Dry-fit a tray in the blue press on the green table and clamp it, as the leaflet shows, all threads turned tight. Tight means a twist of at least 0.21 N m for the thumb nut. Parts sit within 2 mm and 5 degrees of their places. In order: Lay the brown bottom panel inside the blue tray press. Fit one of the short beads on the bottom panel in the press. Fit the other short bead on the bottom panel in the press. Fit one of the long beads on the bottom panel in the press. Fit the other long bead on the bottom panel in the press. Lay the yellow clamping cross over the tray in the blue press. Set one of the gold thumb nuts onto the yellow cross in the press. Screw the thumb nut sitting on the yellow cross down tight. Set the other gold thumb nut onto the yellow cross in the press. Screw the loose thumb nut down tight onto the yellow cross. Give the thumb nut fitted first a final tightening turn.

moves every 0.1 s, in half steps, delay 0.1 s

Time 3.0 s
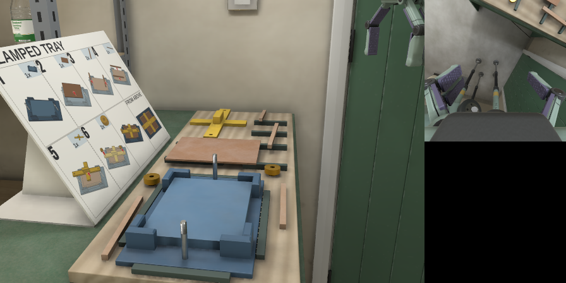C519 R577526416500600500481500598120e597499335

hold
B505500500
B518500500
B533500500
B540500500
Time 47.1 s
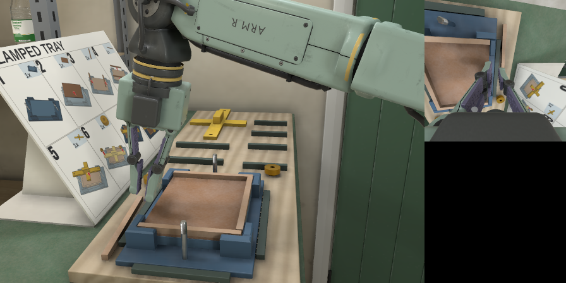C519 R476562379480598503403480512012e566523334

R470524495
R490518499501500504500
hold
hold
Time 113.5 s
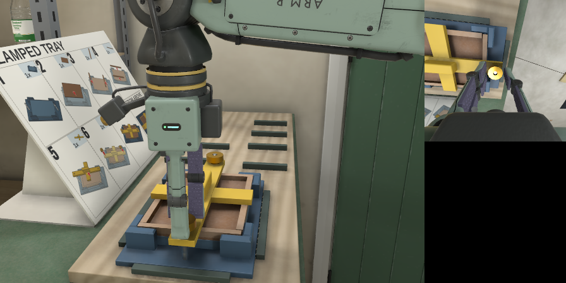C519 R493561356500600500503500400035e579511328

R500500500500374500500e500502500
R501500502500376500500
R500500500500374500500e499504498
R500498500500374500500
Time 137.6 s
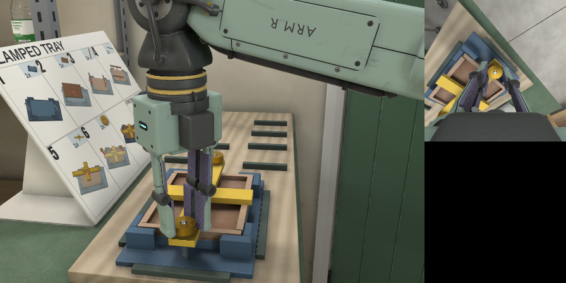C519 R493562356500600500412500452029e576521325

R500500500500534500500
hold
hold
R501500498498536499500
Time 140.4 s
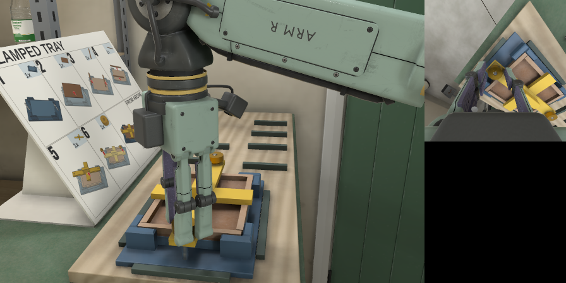C519 R494562356500600500448500586038e576523325

R500484500
R499466502500498500500
R500432506500494500500
R502416513500484500500
R507438533500454500500
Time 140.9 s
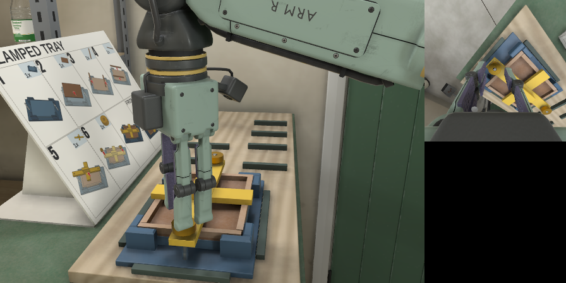C519 R493555356500600500447500585038e575519327

R511476555501426498504
R511504570501410498500
R511510570498406499500
R513510570500406500500
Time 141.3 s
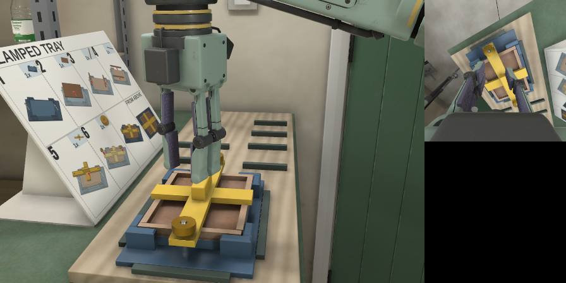C519 R496548368500600500411500546042e574512331

R513510570500406500500
R511512570502406501500
R513512570502404501500
R513510570502404501500e486490521
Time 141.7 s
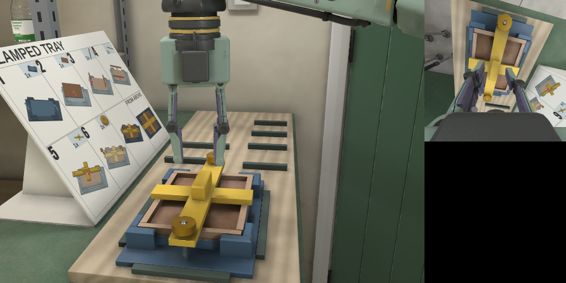C519 R498550381500600499401500489042e573509334

R513510570501404498500e481496522
R511512568501408498500e479500523
R511512570500408500500e477504522
R513510570502406501500e474508524
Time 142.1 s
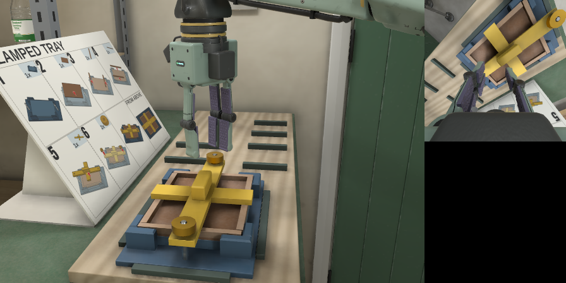C519 R501552395500600499430500429042e569507339

R511512568502408501500e475514522
R509526555500426500500e478514518
R507540540500448500500
R503542518500472500500
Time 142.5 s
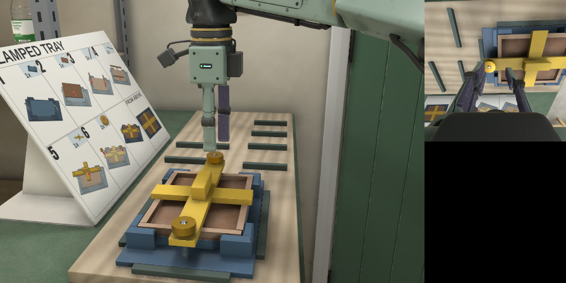C519 R503556409500600500484500401042e564509344

R503532505
R500518500
R500506500502502501460
R500500500502502501460
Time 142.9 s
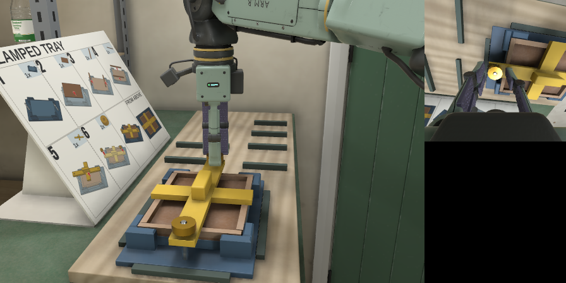C519 R504562411500600500496500400042e563511344

R500500500500500500460
hold
hold
hold
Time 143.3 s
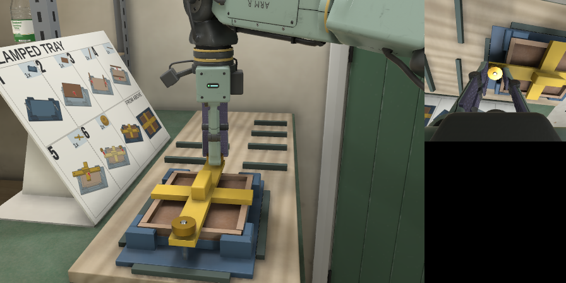C519 R504562411500600500496500400028e563511344

hold
hold
hold
hold
R500500500500550500500
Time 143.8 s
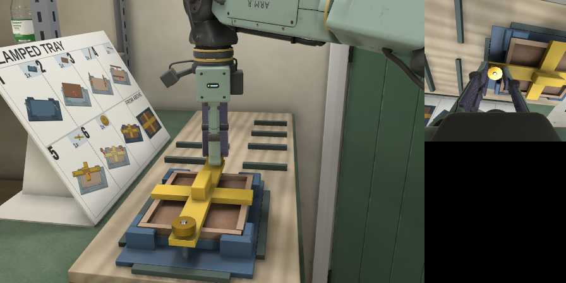C519 R504562411500600500496500400028e563511344

R500500500500598500500
R500500500500620500500
R500500500500616500500
R502500501500578500500
